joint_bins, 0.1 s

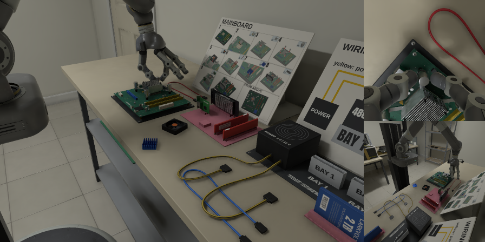R joints -37 37 -13 98 -16 51 64, 599 226 59, 12 -13 -98, 65 -74 17, 18, tips 0 -23 176, 30 111 168, 0 19 178, -30 110 169. Torso joints 700. Camera 143 -760 434, 44 76 -47, 86 -51 -2

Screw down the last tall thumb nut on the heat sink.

139 124 140 134 125 118 93 32 128 130 128 128 134 124 128 126 128 128 134 123 128
